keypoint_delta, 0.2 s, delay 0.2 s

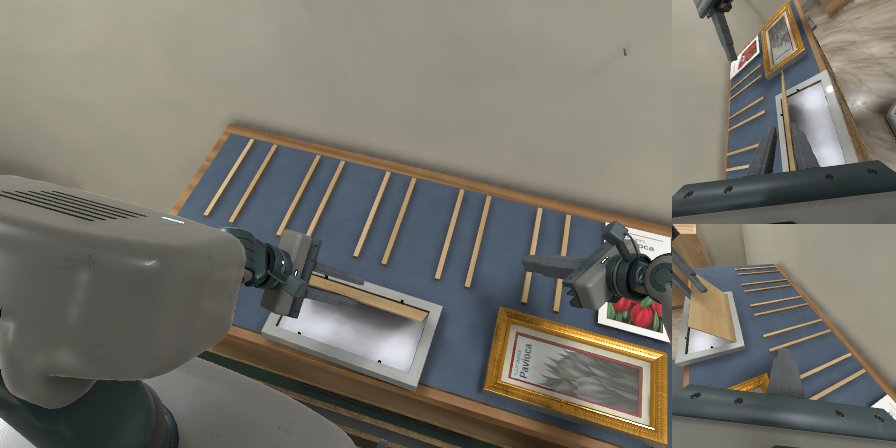R 332 851 591, -50 65 58, 76 0 65, 0. L 19 877 553, 69 69 20, -31 54 -79, 27. Base. Camera 1004, -1 78 63, 100 1 0

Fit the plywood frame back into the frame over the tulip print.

L495513487501500500501500500 B500500500
